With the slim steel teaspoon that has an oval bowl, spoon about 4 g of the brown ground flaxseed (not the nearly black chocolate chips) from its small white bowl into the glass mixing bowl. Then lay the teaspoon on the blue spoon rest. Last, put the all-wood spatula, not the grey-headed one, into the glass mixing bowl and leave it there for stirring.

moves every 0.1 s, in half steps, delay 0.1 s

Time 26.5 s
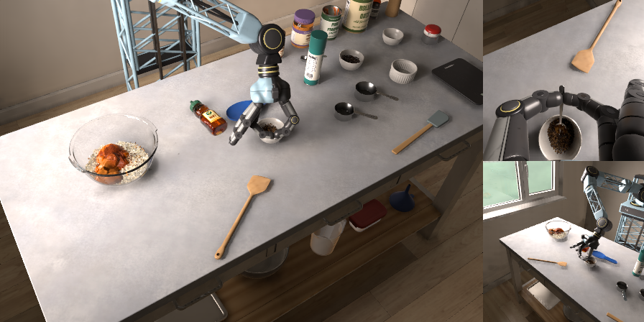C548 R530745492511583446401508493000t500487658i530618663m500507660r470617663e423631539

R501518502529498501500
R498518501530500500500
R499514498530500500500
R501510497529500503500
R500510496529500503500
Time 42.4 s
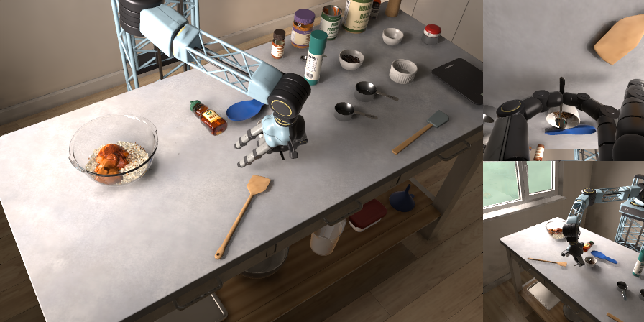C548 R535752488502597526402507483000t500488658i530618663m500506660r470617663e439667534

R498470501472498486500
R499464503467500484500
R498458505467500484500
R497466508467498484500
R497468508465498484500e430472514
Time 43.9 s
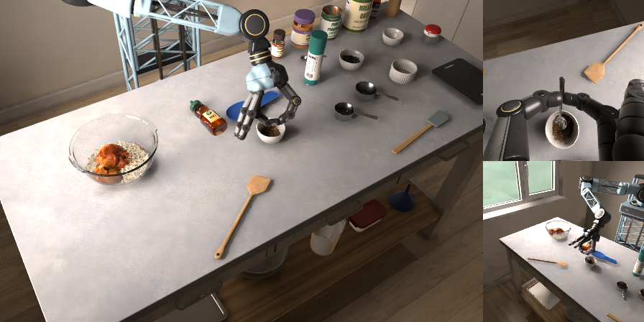C548 R534732494531577444406515468000t500488658i530618663m500506660r470617663e400652542

R500498504490500498500
hold
hold
hold
hold
hold
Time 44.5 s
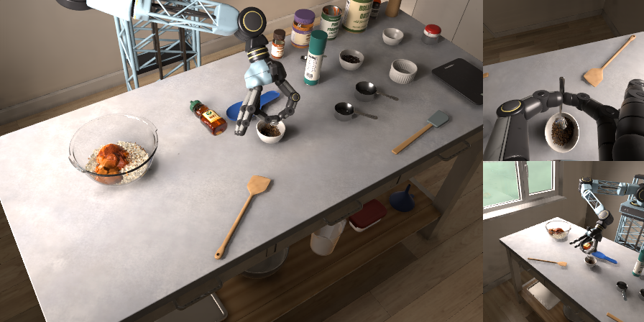C548 R533731496533571438407514467000t500488658i530618663m500506660r470617663e399654542

R501506502
R499516503503500501500
R499532503504500500500
R500540500507500501500
R500542500508500503500e507524497
R500536500510500502500
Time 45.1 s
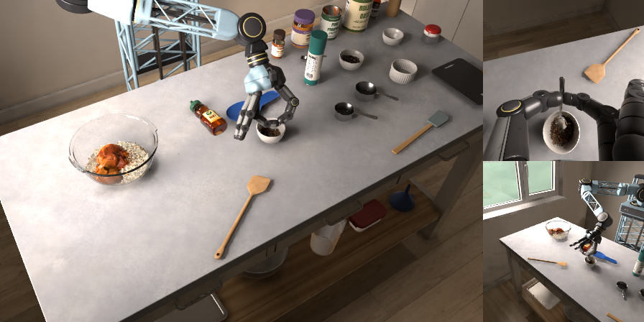C548 R533736496532573440407514468000t500488658i530618663m500506660r470617663e400656542

R499532498512500503500
R500526496514500503500
R500528500519500505500
R499526503524500505500
R498520505528500505500
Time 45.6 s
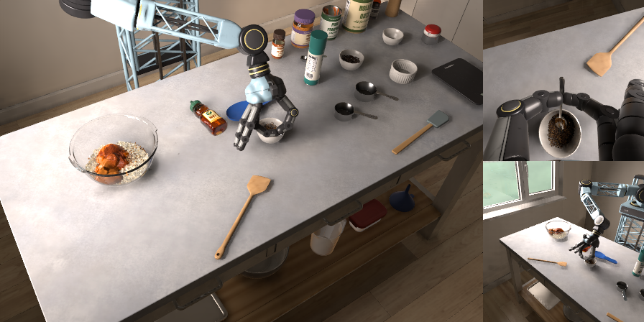C548 R533745496530581449406515469000t500488658i530618663m500506660r470617663e402659541

R499518507529500507500
R500514506529500507500e519496494
R500512504529500507500e517504493
R498510501531500506500
R499506498529500507500
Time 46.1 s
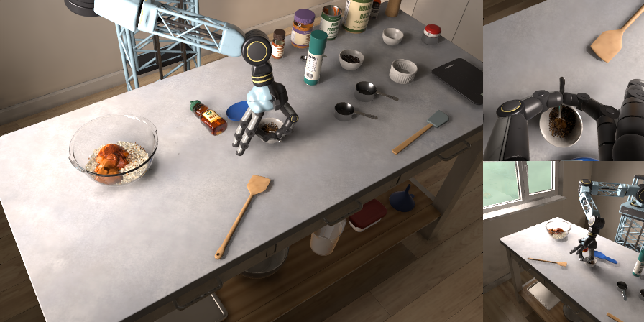C548 R533750498525592470405517474000t500488658i530618663m500506660r470617663e406657540

R502508499529500507500
R502504495528500505500
R500504494528500505500
R501506493529498507500
R504502490529498507500
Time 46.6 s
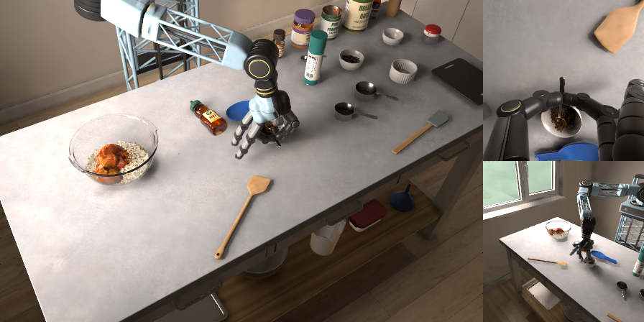C548 R533752497520598495404519479000t500488658i530618663m500506660r470617663e412659538

R505500487528500505500
R504498483526500506500
R504498483524500505500e544522492
R504496483520500507500e542520496
R503492486518500506500
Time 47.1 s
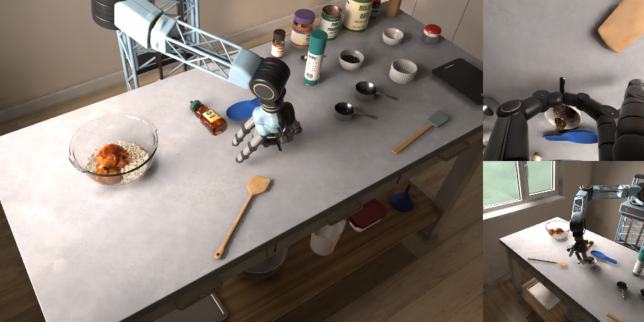C548 R534752494515597519403519483000t500488658i530618663m500506660r470617663e423664535

R502490488514500503500
R502498495510500502500
hold
hold
hold
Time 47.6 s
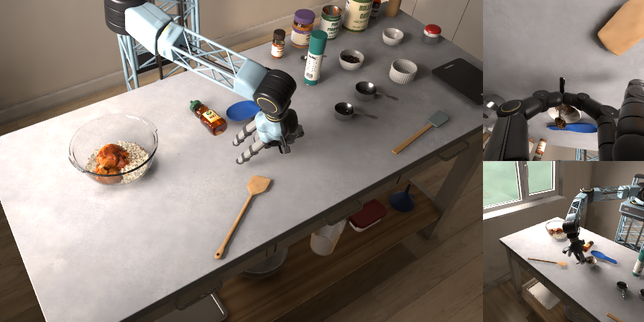C548 R534751492513595530403518485000t500488658i530618663m500506660r470617663e430667535

hold
hold
hold
Re503490497
Re507474497
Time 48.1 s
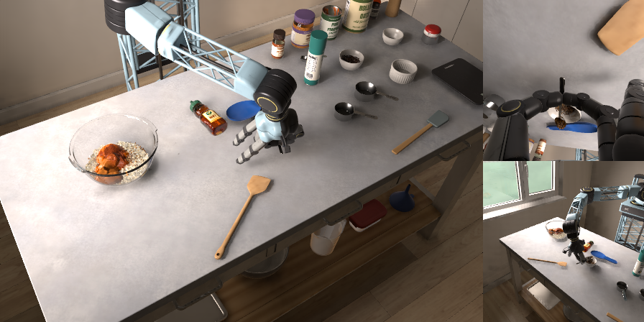C548 R534750492512595529403517485000t500488658i530618663m500506660r470617663e430667535

Re509460496
Re514448498
Re514452498
R500502500502500499500
R499498498
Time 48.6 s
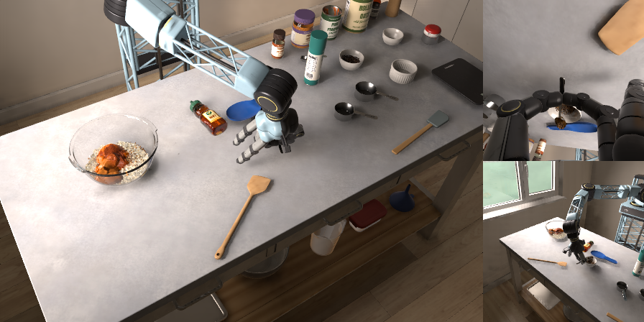C548 R534750492512595529403517485000t500488658i530618663m500506660r470617663e432660534

R500490500
R499480503
R496460502e513418501
R490442498502500499500e510408502
R482420493
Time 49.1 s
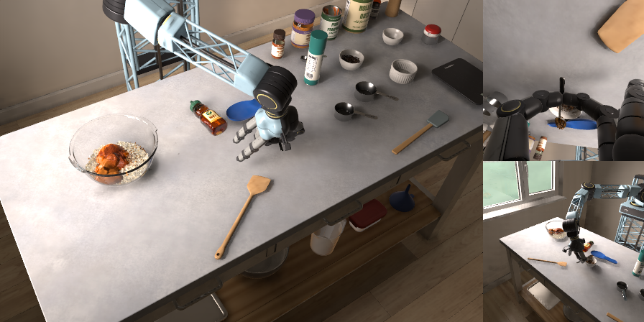C548 R534747493513595530403518485000t500488658i530618663m500506660r470617663e432655534

R469416489
R455412482
R447422481501502502500
R432444477501504502500
R420464469
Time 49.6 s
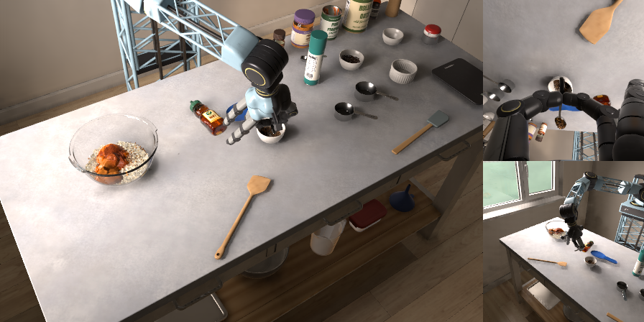C548 R525726489513595530403518485000t500488658i530618663m500506660r470617663e426639537

R407482465502504499500
R400492464502504499500
R398498463500504500500
R397500461500504500500
R398500463501504502500
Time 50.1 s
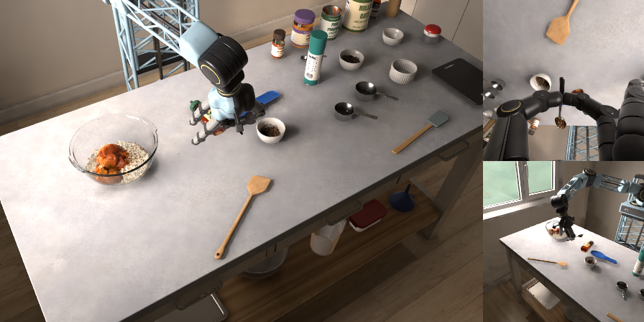C548 R501721480515594530402519489000t500488658i530618663m500506660r470617663e411636540

R398500463501504502500
R398500463498504501500
R398500463498504501500
R398500463500506500500
R399500462
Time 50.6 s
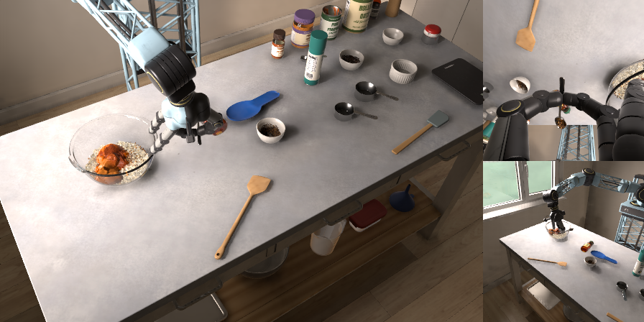C548 R474721471516595528402518493000t500488658i530618663m500506660r470617663e398637544

R398500463501504502500
R398500463499504503500
R398500465498506501500e481496510
R398500465e487502505
R398500463498504501500
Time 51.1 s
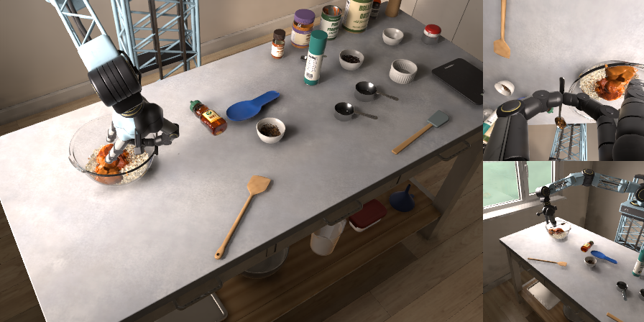C548 R448721461517594528402519497000t500488658i530618663m500506660r470617663e391639547

R402508463499504503500
R408526467499504503500
R423538472496504502500
R447530483486504502500
R469510494474504500500
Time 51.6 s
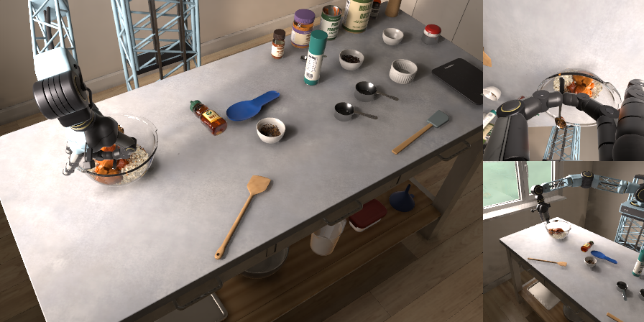C548 R424725452518595526402519500000t500488658i530618663m500506660r470617663e390645547

R484492504466504501500
R495486509461504501500
R500484511461504499500
R500482515460504497500
R499484518460504497500
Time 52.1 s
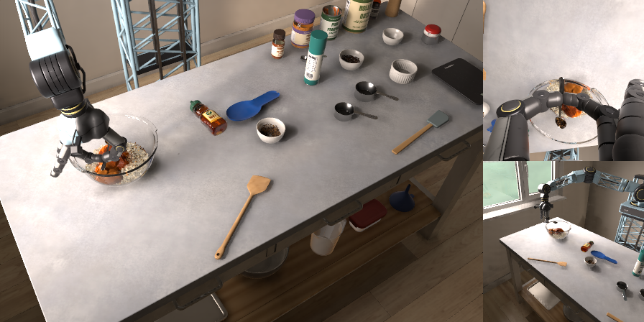C548 R419725452517598499402517499000t500488658i530618663m500506660r470617663e370636560

R500486520460504497500
R500484520461506499500
R500484522461506499500
R502484525461504499500
R502484525461504501500e465462560
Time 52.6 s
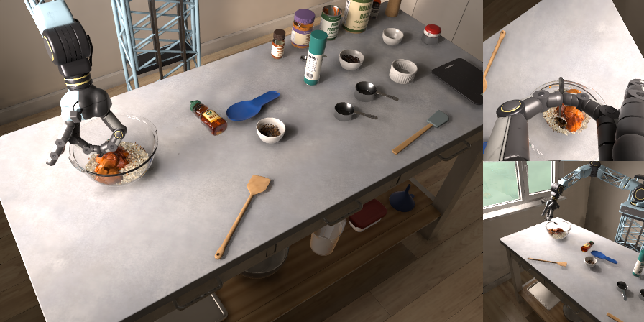C548 R418722455516592464401516497000t500488658i530618663m500505660r470617663e356624578

R502486525464504502500e472470551
R503488523468502501500e478476542
R503490523471502499500
R503492523474502500500
R503496523474502500500e449556539
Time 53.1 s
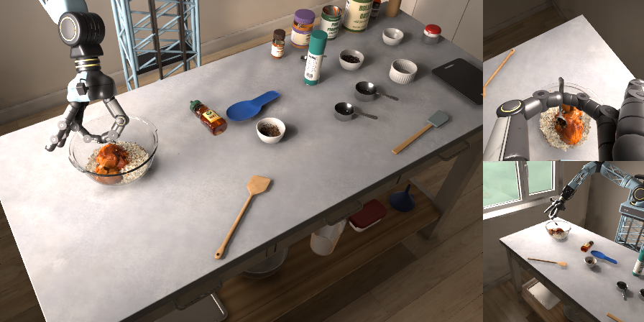C548 R418718460513577438401513495000t500488658i530618663m500505659r470617663e349616590

R500496522470504502500e439590541
R497494525468504502500e435614547
R501494528466504501500e440624549
R501496528464504502500
R500498526466506501500
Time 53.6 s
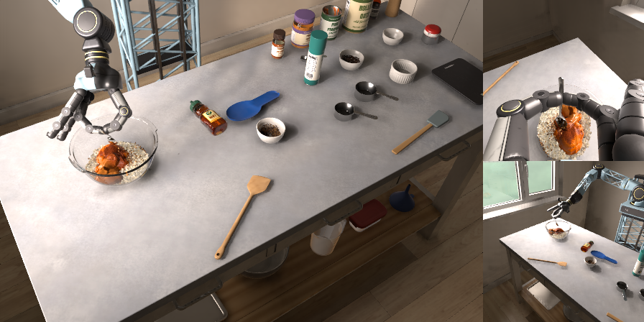C548 R418716466510560421401510495000t500488658i530618663m500505659r470617663e335637600

R500498520474504500500
R501500513483502501500
hold
Rt500503499
hold
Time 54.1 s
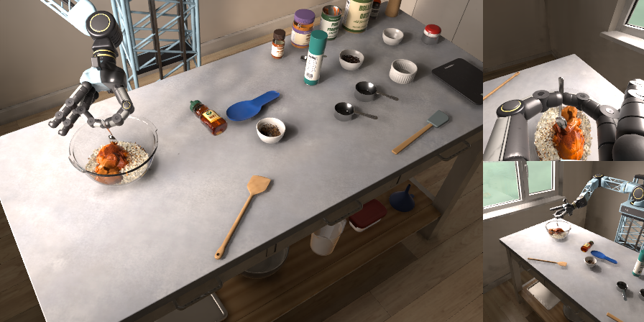C548 R418715471508544410400508495000t500488658i530618663m500505659r470617663e329658608

hold
hold
R500492500
R500480500
R503462501
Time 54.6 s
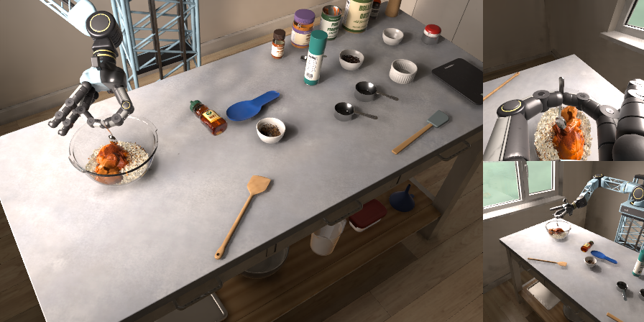C548 R418714470508543410400508495000t500488658i530618663m500505660r470617663e329658608

R507452501501498502500
R519456505502490506500
R535468511504484509500e510436493
R553482517504476516500e516434487
R565494520506472519500e522426480
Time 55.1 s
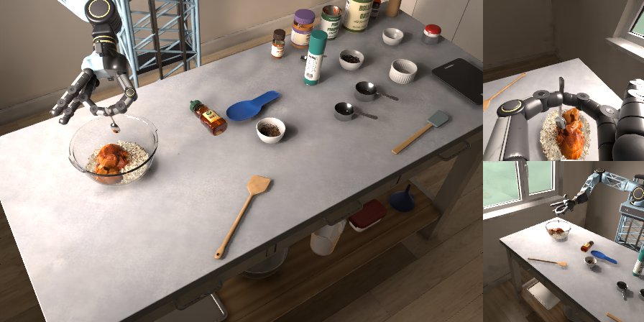C548 R423705472513545412401504488000t500488658i530618663m500505660r470617663e331645607

R568500523508470518500e527420478
R570502527508468518500
R571504529506468519500
R571506529506468519500
R571506529508468518500
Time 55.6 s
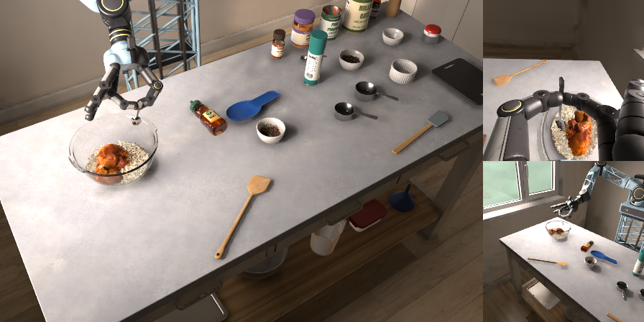C548 R441706479527553420409488461000t500488658i530618663m500505660r470617663e338626601

R570504531509468520500e559408471
R569506534509468520500e566410470
R569508534508468518500e574408469
R567508535508468518500e583406469
R568508537509470520500e590408471
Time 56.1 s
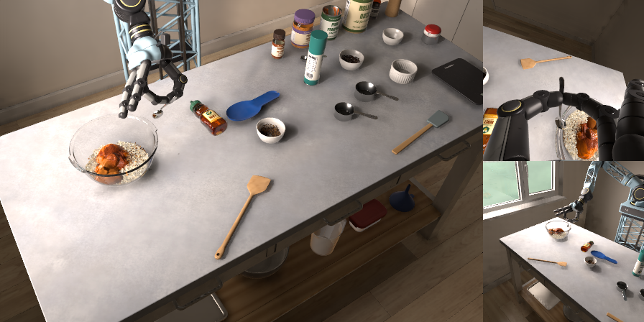C548 R460708487538563432426477436000t500488658i530618663m500505660r470617663e353605593

R566510539509470520500e599408473
R566510539509468520500
R565510540509468520500
R563510541508468518500
R558510541508470518500
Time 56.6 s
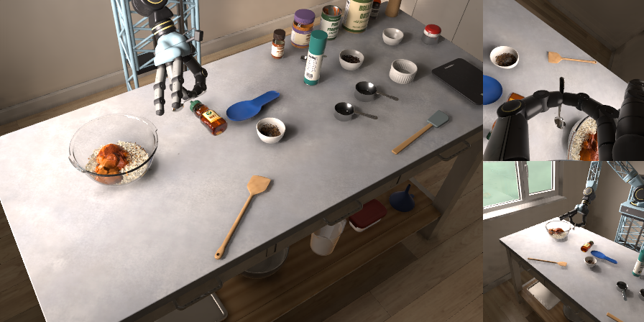C548 R477710497543574448452470418000t500488658i530618663m500505660r470617663e378583586

R551510539506472519500
R547510534505476517500
R542510532506478515500
R539508531505480513500
R539508531505480513500
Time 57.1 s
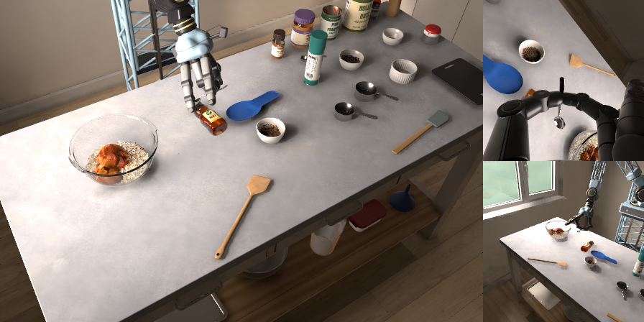C548 R489713507542582461476469408000t500488658i530618663m500505660r470617663e406568584

R537508532506480515500
R537508530504478516500
R538510534504478516500
R537514536506478515500e589484506
R539516536506476515500e583490506
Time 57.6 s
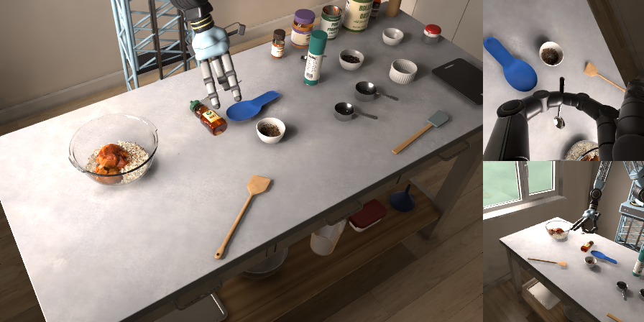C548 R499716515539588472498471404000t500488658i530618663m500505660r470617663e431560586

R539520540505474517500e582494504
R543522545506472519500e585496505
R545526546506472519500e581500503
R545530546506470519500e580506499
R544532549507470521500e582510500
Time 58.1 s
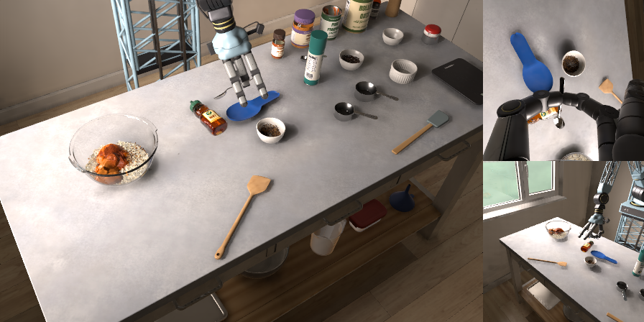C548 R510722526530594485525477406000t500488658i530618663m500505660r470617663e450559586

R543534549507470521500e588512502
R541538550507470521500
R540540548506468519500
R538542549506468519500
R536542550506470519500
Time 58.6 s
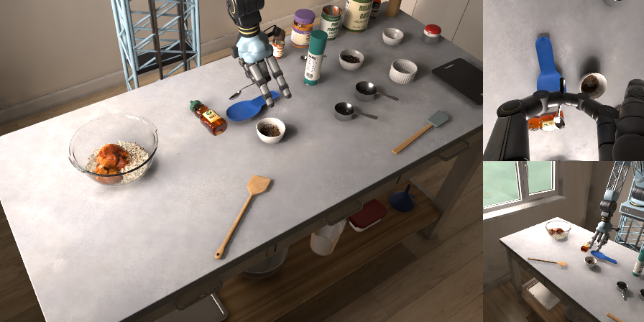C548 R520732539516599498553489416000t500488658i530618663m500505660r470617663e471562586

R535538546504470520500
R531536543504472520500
R523528534504478516500
R516520522504486509500
R507508510502492504500
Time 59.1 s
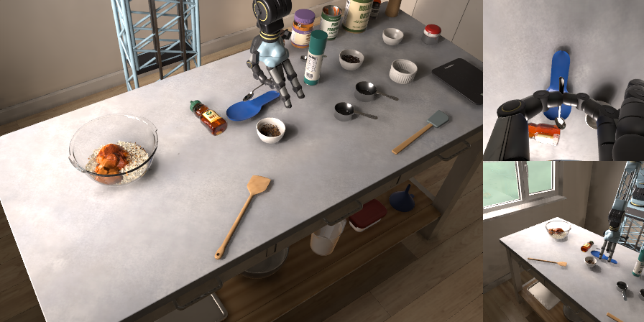C548 R528741550500600504572503431000t500488658i530618663m500505660r470617663e491569588

hold
hold
hold
R498508501
R498520505501500502500
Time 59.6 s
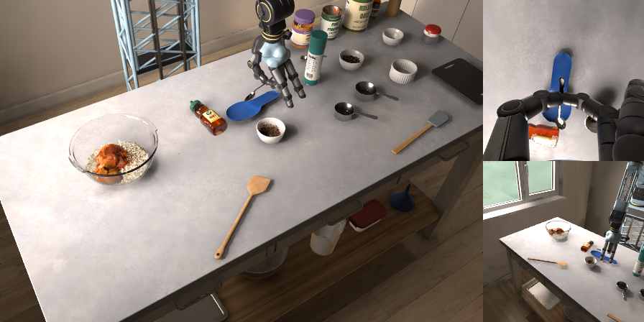C548 R528742551499600504574503432000t500488658i530618663m500505660r470617663e493570588

R495536509503502501500
R495546509503502501500
R494546507
R498538505
R500530504
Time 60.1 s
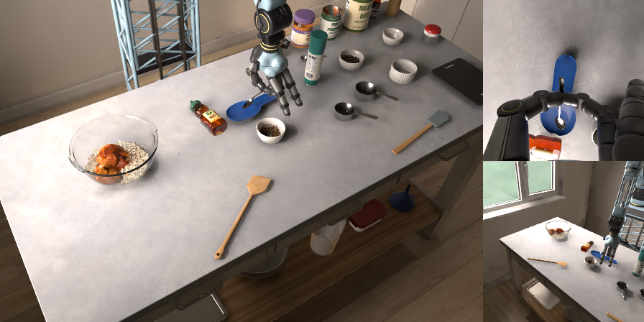C548 R527751553498600506573505432000t500488658i530618663m500505660r470617663e496576583

R498522501
R498514501
R498508501
R500504500
hold
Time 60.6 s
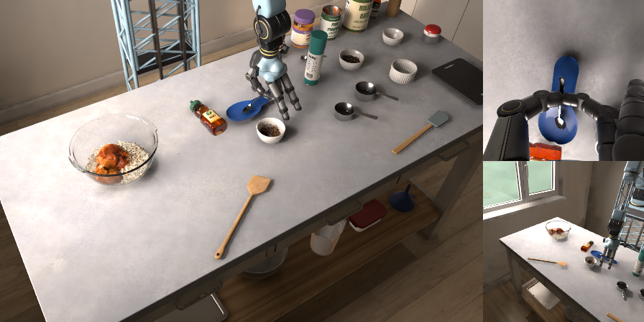C548 R527756553498600506573505432000t500488658i530618663m500505660r470617663e499579581

hold
hold
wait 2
Rt500501499i500503497m500498498r500501500
Rt500494501i500505496m500507500r500504498
Rt500486501m500517501r500506495
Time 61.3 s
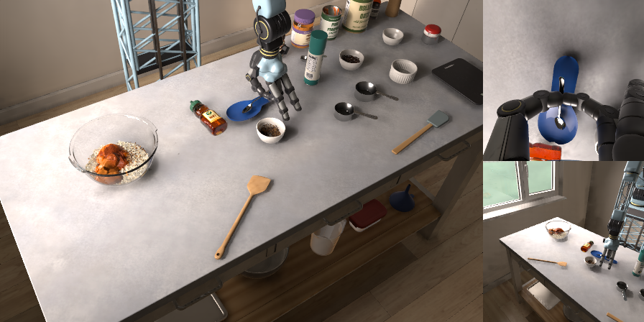C548 R527756553498600506573505432000t500488658i530618663m500506660r470618663e499580581

Rt500484502m500519501r500506495
Rt500485501i500505496
Rt500488501i500504496r500502498
hold
Rt500495500
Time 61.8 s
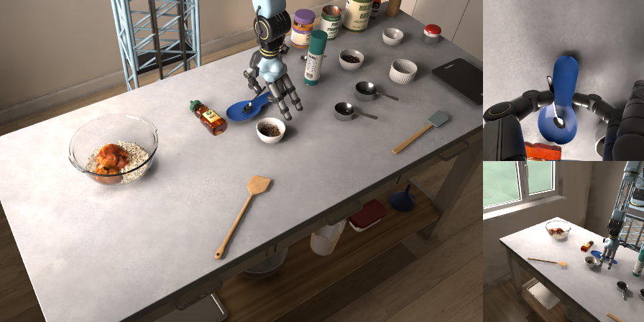C548 R527756553498600506573505432031t500470659i530623658m500525661r470625657e499580581

Rt500498498
Rt500501498
Rt500504499
hold
Rt500504500
